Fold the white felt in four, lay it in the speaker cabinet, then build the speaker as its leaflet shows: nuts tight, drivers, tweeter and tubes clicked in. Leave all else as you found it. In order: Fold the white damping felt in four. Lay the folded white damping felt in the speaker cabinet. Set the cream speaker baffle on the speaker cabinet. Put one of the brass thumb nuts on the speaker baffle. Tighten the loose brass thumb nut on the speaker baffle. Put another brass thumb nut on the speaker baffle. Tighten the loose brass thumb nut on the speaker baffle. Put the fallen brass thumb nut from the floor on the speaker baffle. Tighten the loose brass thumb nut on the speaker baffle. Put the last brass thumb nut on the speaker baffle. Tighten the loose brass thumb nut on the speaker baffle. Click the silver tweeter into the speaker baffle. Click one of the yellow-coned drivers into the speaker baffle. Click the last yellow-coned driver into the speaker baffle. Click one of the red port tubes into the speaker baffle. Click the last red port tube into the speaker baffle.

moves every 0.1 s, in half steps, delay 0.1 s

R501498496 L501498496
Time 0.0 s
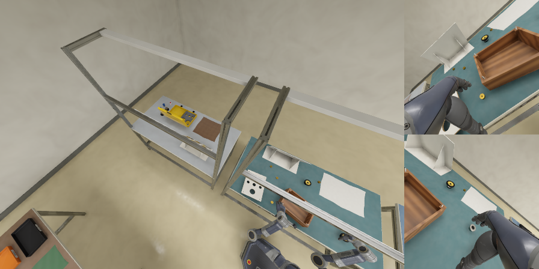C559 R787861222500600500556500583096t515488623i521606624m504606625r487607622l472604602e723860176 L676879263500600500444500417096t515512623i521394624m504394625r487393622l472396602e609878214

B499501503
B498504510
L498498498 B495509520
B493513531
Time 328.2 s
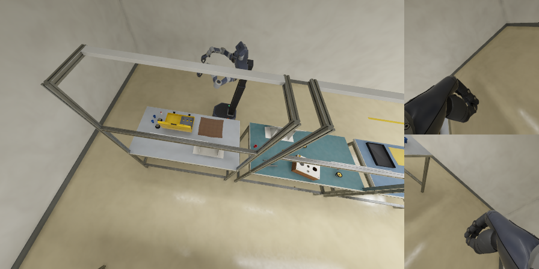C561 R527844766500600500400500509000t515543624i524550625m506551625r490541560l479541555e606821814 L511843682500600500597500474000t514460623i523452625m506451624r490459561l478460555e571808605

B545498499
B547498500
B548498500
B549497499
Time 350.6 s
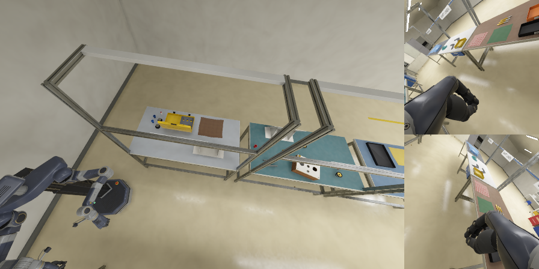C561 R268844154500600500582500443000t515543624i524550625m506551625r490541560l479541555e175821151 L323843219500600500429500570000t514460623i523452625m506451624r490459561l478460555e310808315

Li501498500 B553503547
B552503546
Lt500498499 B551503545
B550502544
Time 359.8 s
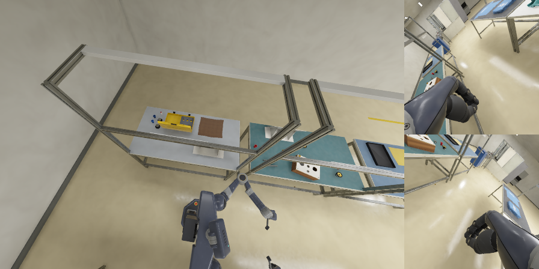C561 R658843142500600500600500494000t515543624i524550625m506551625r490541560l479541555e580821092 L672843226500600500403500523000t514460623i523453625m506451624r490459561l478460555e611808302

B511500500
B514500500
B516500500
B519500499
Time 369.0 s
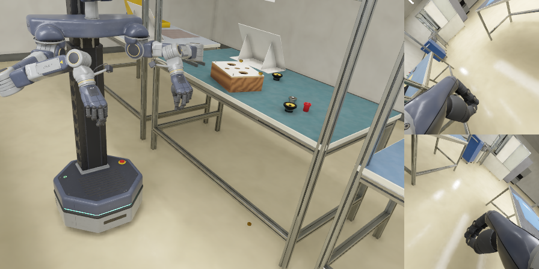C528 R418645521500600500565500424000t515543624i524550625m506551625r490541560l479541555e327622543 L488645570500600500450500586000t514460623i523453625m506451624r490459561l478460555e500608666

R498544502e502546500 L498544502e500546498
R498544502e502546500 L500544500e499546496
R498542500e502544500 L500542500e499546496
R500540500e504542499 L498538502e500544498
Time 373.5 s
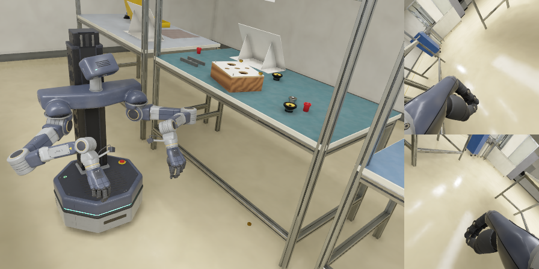C528 R418735521500600500565500424000t515543624i524550625m506551625r490541560l479541555e327711543 L488735570500600500450500586000t514460624i524452625m506451624r490459561l478460555e500697666

R498534500e502540500 L498534502e500540498
R500526500e504532499 L500526502e500534498
R500520502e504522499 L500518502e500524498
R500512502e502514500 L500512500e500514498
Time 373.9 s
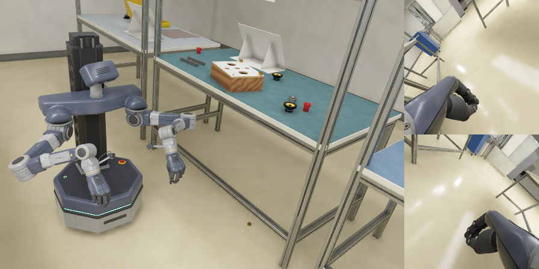C528 R418743521500600500565500424000t515543624i524550625m506551625r490541560l479541555e327720543 L488742570500600500450500586000t514460624i524452625m506451624r490459561l478460555e500706666

hold
Li500499500
R498500500
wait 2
L499514518500512500500i501498501
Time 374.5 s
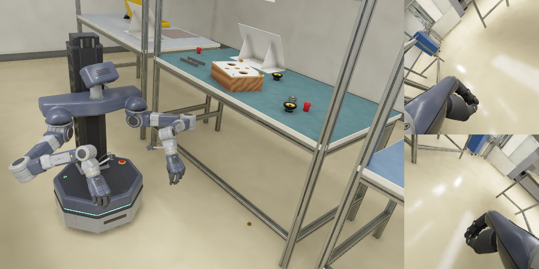C528 R418744521500600500565500424000t515543624i524550625m506551625r490541560l479541555e327721543 L488743570500600500450500586000t514460624i523452625m506451624r490459561l478460555e500708666

L503530536500524500500t500504500i502491502m501494501r500501501l500501501
L505540548500532500500t500514501i502482502m501483502r500500502l501501503
L504544552500536500500t500521501i501476501m500478502r500499503l500501504
L504546552500536500500t500517500i500482500m500482500r500499503
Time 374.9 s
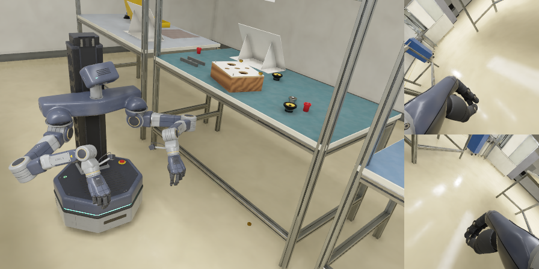C528 R418744521500600500565500424000t515543624i524550625m506551625r490541560l479541555e327721543 L488749576500600500463500593003t514463624i525445627m506445625r490459562l478460556e501714675

L506548552500536500500i499488499r500500502l500500502
L506548552500536500500i499496499e487540561
L504546554500536502500t501500501i499499499r500501501
L504546554500536502500t501500501
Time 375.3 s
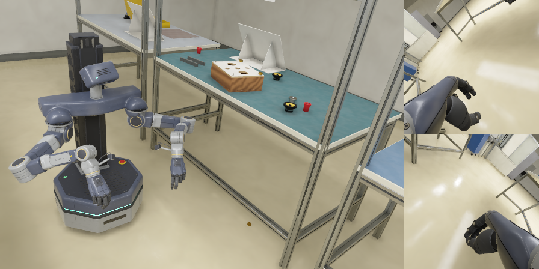C528 R418744521500600500565500424000t515543624i524550625m506551625r490541560l479541555e327721543 L490759587501600500490500599038t514480624i524426626m506427625r490459565l478461559e499724689

L504546552500538500500r500501501
L506546552500538500500
L506546552500536500500
L506548554502536500500
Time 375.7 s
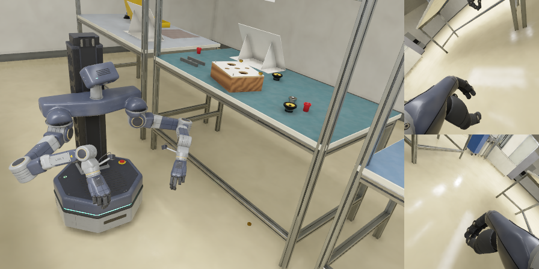C528 R418744521500600500565500424000t515543624i524550625m506551625r490541560l479541555e328722543 L491770599500600499518501598038t515480625i524427626m506427625r490460566l478461559e494733700

L504546554502538500500e481524526
L504546552500538500500e482520524
L504546552500536500500
L506546552500536500500
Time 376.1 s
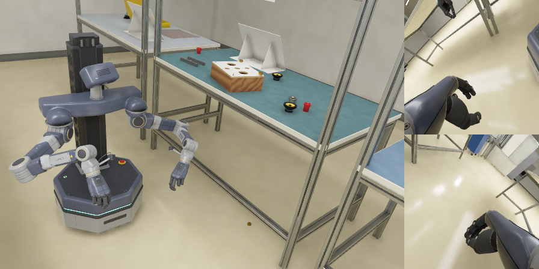C528 R418744521500600500565500424000t515543624i524550625m506551625r490541560l479541555e328722543 L492780610499600500544500590038t515480625i524427626m506427625r490460566l478461559e489740707

L506546552502538500500
L506546554502538500500
L504546552500536500500
L504546552500536500500e491506508
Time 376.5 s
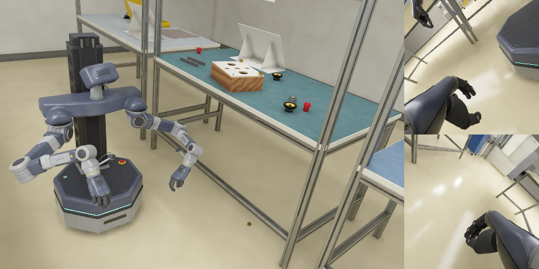C528 R418744521500600500565500424000t515543624i524550625m506551625r490541560l479541555e328722543 L493790622499600500567500574038t515480625i524427626m506427625r490460566l478461559e486744710

L505544550500536498500e497500505
L504536544500530498500
L502528534502522500500
L501514518502512500500
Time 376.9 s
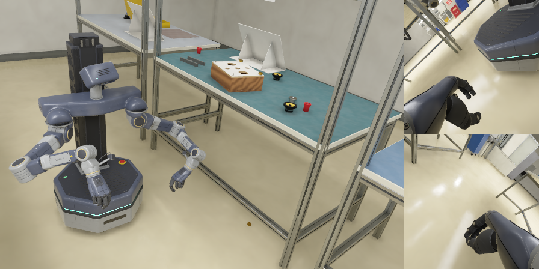C528 R418744521500600500565500424000t515543624i524550625m506551625r490541560l479541555e328722543 L494800632500600499584501555038t515480625i524427626m506427625r490460566l478461559e484746711

hold
L500500500500502500500
hold
hold
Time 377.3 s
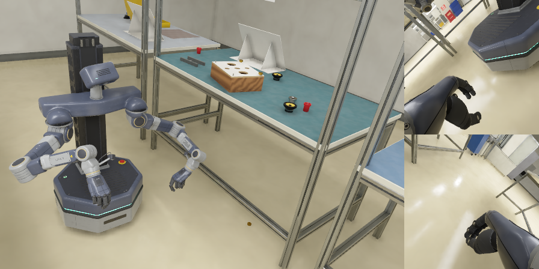C528 R418744521500600500565500424000t515543624i524550625m506551625r490541560l479541555e328722543 L494802635500600500587500549038t515480625i524427626m506427625r490460566l478461559e484746711

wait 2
L500498500
L502498498
hold
L500498500
hold
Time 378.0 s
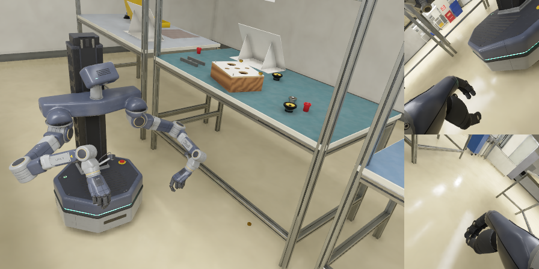C528 R418744521500600500565500424000t515543624i524550625m506551625r490541560l479541555e328722543 L495802634500600500587500549038t515480625i524427626m506427625r490460566l478461559e484746711

hold
B502500501
B507501504
B513503508
B520505512
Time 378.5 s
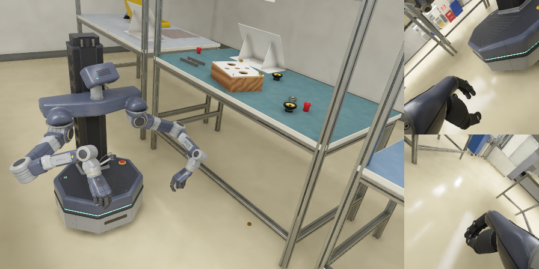C528 R420744520500600500565500424000t515543624i524550625m506551625r490541560l479541555e329722541 L496802634500600500587500550038t515480625i524427626m506427625r490460566l478461559e485746710

B527506517
B534508521
B540509524
B545511528
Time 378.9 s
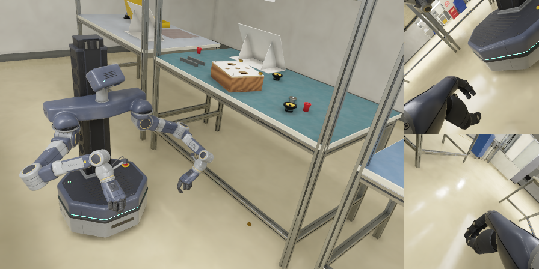C528 R438744514500600500569500428000t515543624i524550625m506551625r490541560l479541555e344722532 L507802632500600500584500555038t515480625i524427626m506427625r490460566l478461559e491746708

B550512531
B555513534
B559514537
B562515539
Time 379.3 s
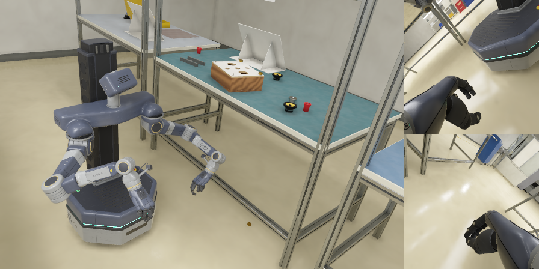C528 R470744506500600500576500435000t515543624i524550625m506551625r490541560l479541555e373722515 L527802630500600500578500563038t515480625i524427626m506427625r490460566l478461559e503746705

B565516540
B567517542
B569518543
B570518543
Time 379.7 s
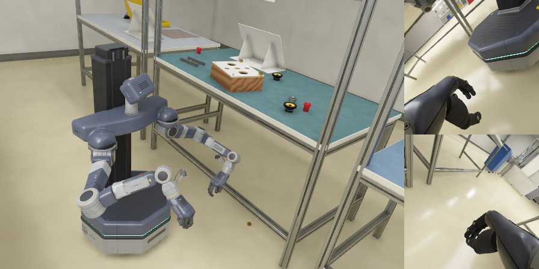C528 R511744501500600500584500445000t515543624i524550625m506551625r490541560l479541555e413722498 L553802631500600500569500572038t515480625i524427626m506427625r490460566l478461559e519746702

B570517543
B569517543
B567517542
B565517541
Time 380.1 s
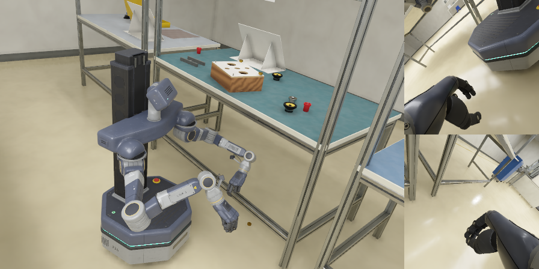C528 R556744501500600500590500456000t515543624i524550625m506551625r490541560l479541555e459722485 L580802635500600500559500580038t515480625i524427626m506427625r490460566l478461559e537746701

B563516539
B560514537
B555513534
B551512532
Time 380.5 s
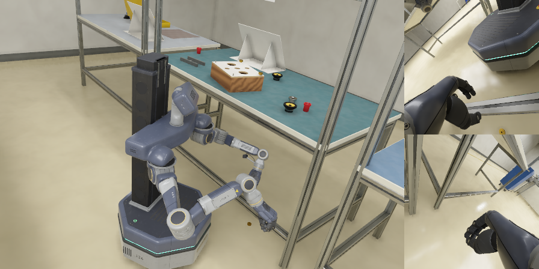C528 R595744505500600500595500467000t515543624i524550625m506551625r490541560l479541555e501722478 L603802642499600500550500587038t515480625i524427626m506427625r490460566l478461559e553746702

B546511529
B540510525
B534508521
B528506517
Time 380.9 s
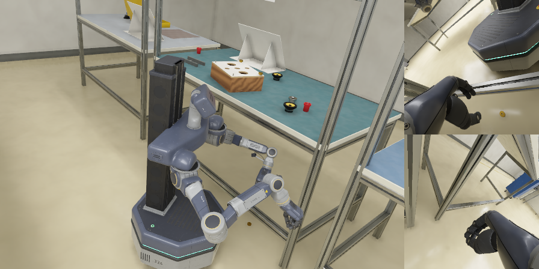C528 R622744512500600500597500475000t515543624i524550625m506551625r490541560l479541555e533722477 L619802648500600500542500591038t515480625i524427626m506427625r490460566l478461559e565746704

B522505514
B515503509
B508502505
hold
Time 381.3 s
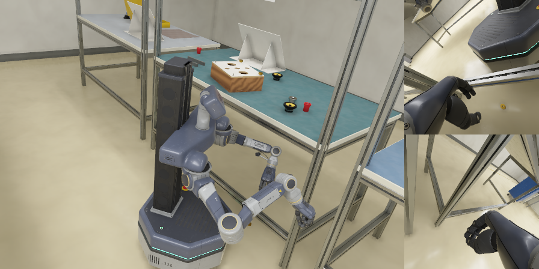C528 R634744515500600500598500479000t515543624i524550625m506551625r490541560l479541555e548722477 L625802651499600500539500592038t515480625i524427626m506427625r490460566l478461559e570746706

hold
hold
hold
hold
hold
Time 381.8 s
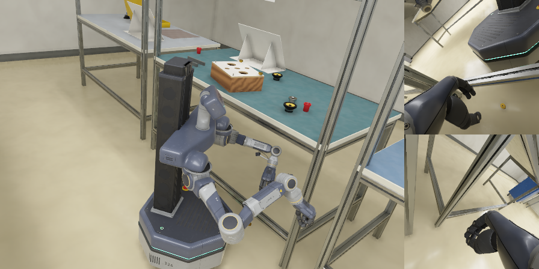C528 R634744515500600500598500479000t515543624i524550625m506551625r490541560l479541555e549722477 L626802652500600500539500592038t515480625i524427626m506427625r490460566l478461559e571746706

L498520500
L498546502
L501568504
L501580504e501528484
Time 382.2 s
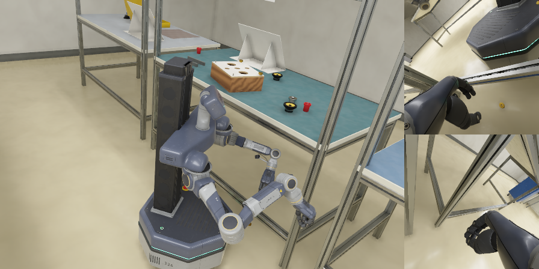C528 R634744515500600500598500479000t515543624i524550625m506551625r490541560l479541555e549722477 L625809652499600500539500592038t515480625i524427626m506427625r490460566l478461559e570748705

L499586504e503528481
L499588504e504530477
L499590504e505532473
L499590504e509532472
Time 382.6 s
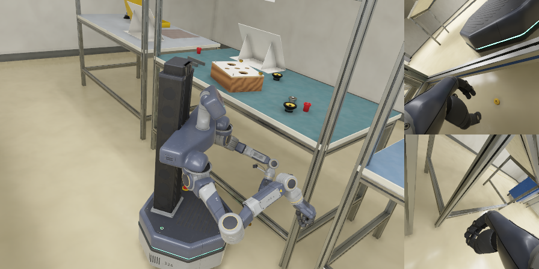C528 R634744515500600500598500479000t515543624i524550625m506551625r490541560l479541555e549722477 L626828653499600500539501592038t515480625i524427626m506427625r490460566l478461559e571755700

L496584501e507530472
L493576497e505528473
L489566494e501524475
L484558489e497522476
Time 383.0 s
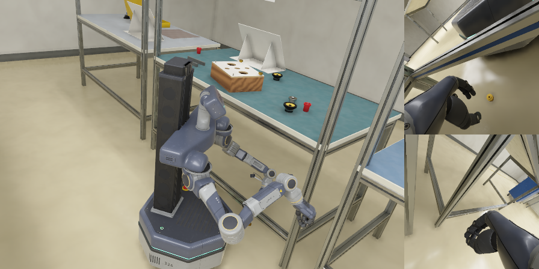C528 R634744515500600500598500479000t515543624i524550625m506551625r490541560l479541555e549722477 L624846653499600500539501592038t515480625i524427626m506427625r490460566l478461559e573761694

L479550486e494522479
L479546484e492520481
L479540484e493518483
L483532487e493514485
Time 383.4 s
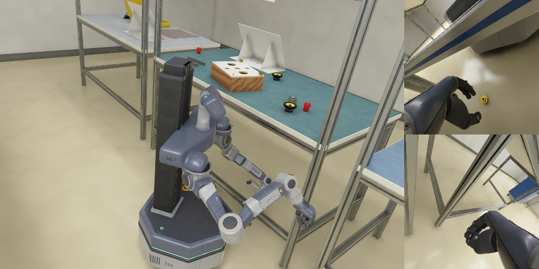C528 R634744515500600500598500479000t515543624i524550625m506551625r490541560l479541555e549722477 L620858650500600500539500592038t515480625i524427626m506427625r490460566l478461559e572766689

L490518492e497508493
Le500502498
hold
hold
L493514497498500500500
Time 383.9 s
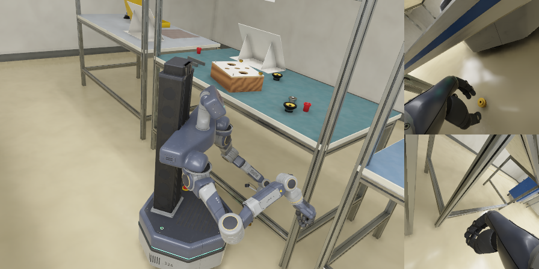C528 R634744515500600500598500479000t515543624i524550625m506551625r490541560l479541555e549722477 L618861648500600500539500592038t515480625i524427626m506427625r490460566l478461559e571768687

L488528492496500501500
L490532490496500501500
L495526495
L496522499498500500500
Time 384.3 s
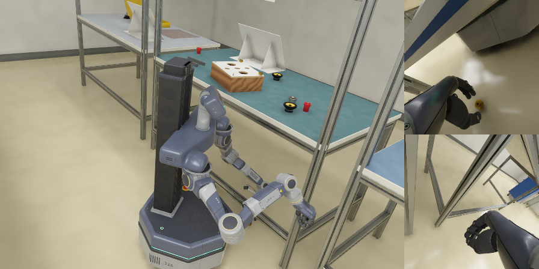C528 R634744515500600500598500479000t515543624i524550625m506551625r490541560l479541555e549722477 L617866647499600498539502592038t515480625i524427626m506427625r490460566l478461559e572770684

L498520498
L500518500
L500514500
hold
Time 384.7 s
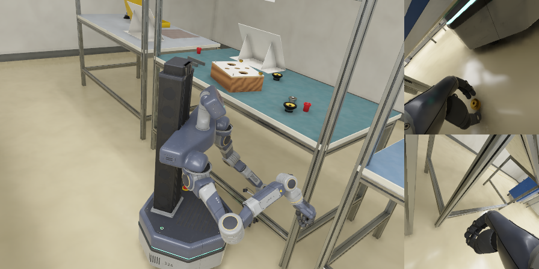C528 R634744515500600500598500479000t515543624i524550625m506551625r490541560l479541555e549722477 L616871647499600497539503592038t515480625i524427626m506427625r490460566l478461559e574772681

hold
hold
Lt499494500i500507500m500505500
L498502498
Li500507500m500505500
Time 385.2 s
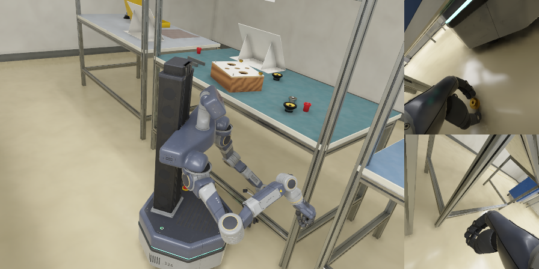C528 R634744515500600500598500479000t515543624i524550625m506551625r490541560l479541555e549722477 L616871647499600497539503592037t516480625i524428626m506428625r490460566l478461559e574772680

Lt499493500i500507500m500505500
Lt499492499i500507499m500505500
Li500507499m500505500
L497504496t499490499i500507500m500505500
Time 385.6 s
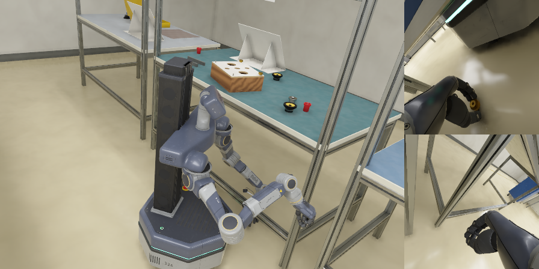C528 R634744515500600500598500479000t515543624i524550625m506551625r490541560l479541555e549722477 L616871647499600498539502592027t516478626i524437626m506435625r490460566l478461559e574772681

Li500505500m500505500
Li500505500m500505500
Lt499494499i500501500
Lt500486497i499505498m500503498
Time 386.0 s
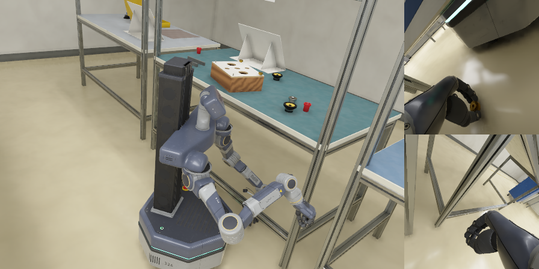C528 R634744515500600500598500479000t515543624i524550625m506551625r490541560l479541555e549722477 L616871647499600498539502592020t516477626i524443626m506440626r490460566l478461559e574772681

Lt501478494i498508497m500506496r500500497l501500497
Lt501472491i498510496m499509495
Lt501473492r500500497
Lr500500497l501500498
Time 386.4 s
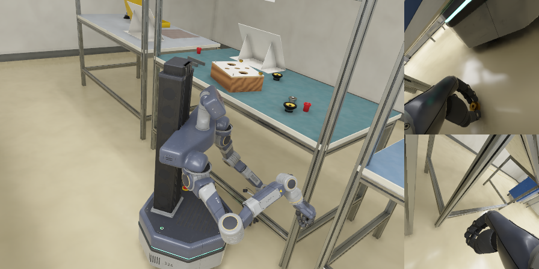C528 R634744515500600500598500479000t515543624i524550625m506551625r490541560l479541555e549722477 L617871647499600498539502592017t516475625i524445625m506441625r490460563l479461557e574772681

Ll501500498
Lr500500497l500500498
Lr500500497l500500498
hold
Lr500499497l500499498
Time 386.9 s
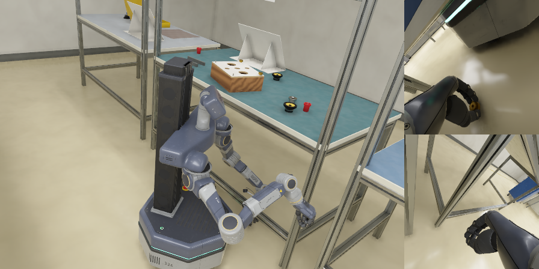C528 R634744515500600500598500479000t515543624i524550625m506551625r490541560l479541555e549722477 L617871647499600498539502592017t516475625i524445625m506441625r490460560l479461554e574772681

hold
hold
L497500496r499499499l500499499
L500496498
L500492500
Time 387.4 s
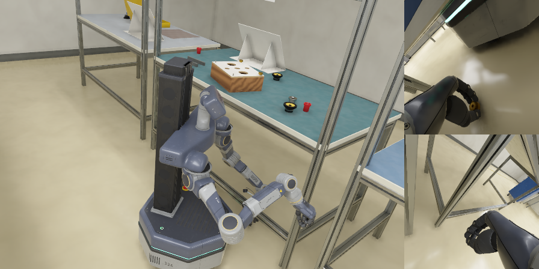C528 R634744515500600500598500479000t515543624i524550625m506551625r490541560l479541555e549722477 L617871647499600498539502592017t516475625i524445625m506441625r490459557l479459552e574772681

L500488500t500478494m500508497r500498499l500499499
L500484500t500482495i498507497m500507497
L500484500
L498490502t501482495
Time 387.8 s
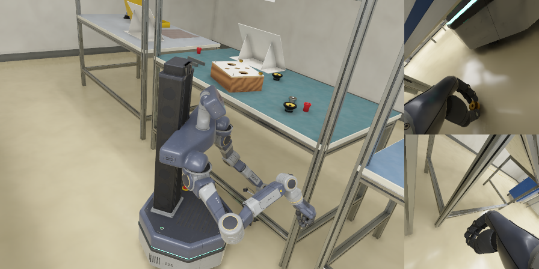C528 R634744515500600500598500479000t515543624i524550625m506551625r490541560l479541555e549722477 L617869647499600497539503592017t515474625i524444625m506440625r490457556l478458551e573772682

hold
L500498500
hold
L500496502
L507482507e506488511
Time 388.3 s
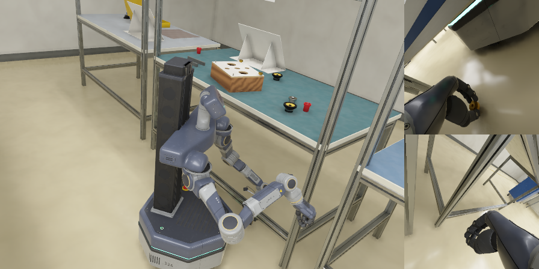C528 R634744515500600500598500479000t515543624i524550625m506551625r490541560l479541555e549722477 L617868647499600497539503592017t515474625i524444625m506439625r490457556l478458551e573771682

L519464513502500500500
L526454517504500499500
L526450519
L522446518502500498500
